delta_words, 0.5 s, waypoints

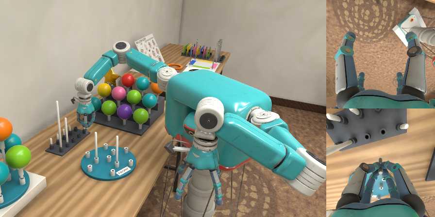R -336 748 1311, 0 100 0, 98 0 18, 5, tips 0 -9 124, 9 0 124, 0 9 124, -9 0 123. L 134 519 624, 0 100 0, -63 0 78, 126, tips 0 73 123, 73 0 123, 0 -73 123, -73 0 123. Base. Camera 1602, 3 43 90, 100 -7 0

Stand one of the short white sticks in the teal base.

R right 96 down 4 near 51 tipaway 0 close 5t500510495i486500492m500486492r511500494 L right 0 B500500500
